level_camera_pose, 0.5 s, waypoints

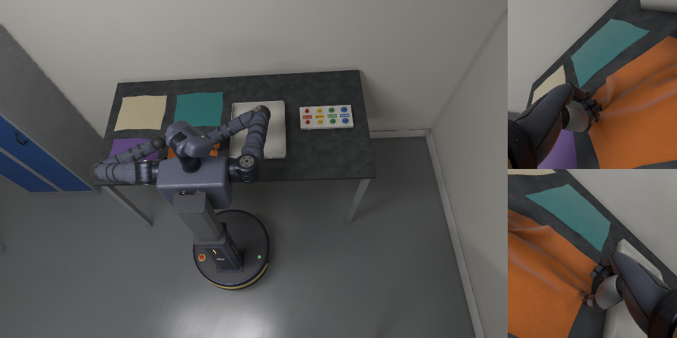R -394 1679 1045, 0 100 0, 2 0 100, 22, tips 15 19 124, 15 70 125, 6 43 74, -10 40 66, -22 39 59. L -620 1679 1049, 0 100 0, -2 0 -100, 0, tips 18 -43 123, 24 -56 125, 9 -52 124, -10 -43 56, -22 -42 51. Base. Camera 1734, -8 88 46, 100 9 0
R401920511500600500502500600022t500500500i500500500m500500500r500500500l500500500 L345920512500600500498500400000t500500500i500500500m500500500r500500500l500500500 B500500500

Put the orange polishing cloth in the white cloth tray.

R401921511500600500502500600023t500501500i500504501m500500501r499500501l500499500 Lt500480490i497512495m497510494l501500500
